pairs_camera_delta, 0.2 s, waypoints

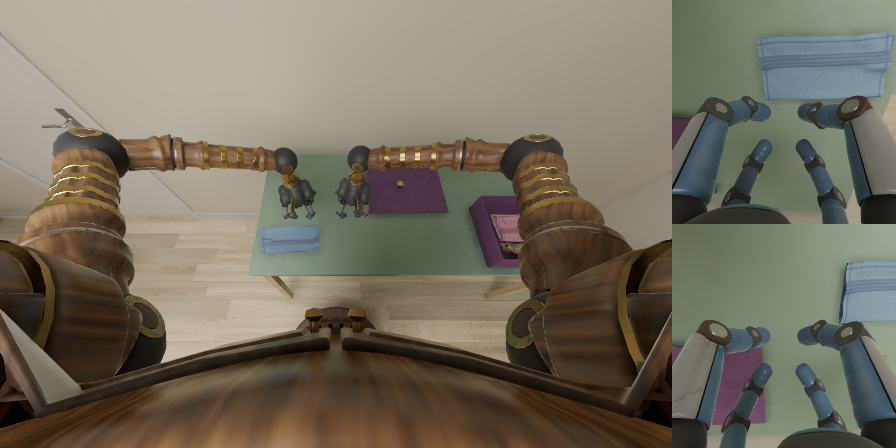R 61 -64 945, -5 49 87, -73 -61 30, 54, tips 0 -37 179, 37 0 179, 0 36 179, -37 0 179. L -144 -58 942, 6 49 87, -68 66 -32, 54, tips 0 37 179, 36 0 179, 0 -37 179, -37 0 179. Base. Head 0 62. Camera 1785, 0 -46 -89

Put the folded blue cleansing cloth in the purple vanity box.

R: position x=-56 y=+7 z=+13 rotation rx=+2.0 ry=-0.1 rz=+2.3 grip=-1 thumb thumb_x=+0 thumb_y=+0 thumb_z=+0 index index_x=+1 index_y=+0 index_z=+0 middle middle_x=+0 middle_y=-1 middle_z=+0 ring ring_x=+0 ring_y=+0 ring_z=+0 | L: position x=-56 y=+9 z=+12 rotation rx=+1.7 ry=+1.4 rz=+1.3 grip=-1 thumb thumb_x=+0 thumb_y=+0 thumb_z=+0 index index_x=-1 index_y=+0 index_z=+0 middle middle_x=+0 middle_y=-1 middle_z=+0 ring ring_x=+1 ring_y=+0 ring_z=+0 | base forward=+0 left=+1 turn_left=+0.0 | head pan=+0.1 tilt=+0.0
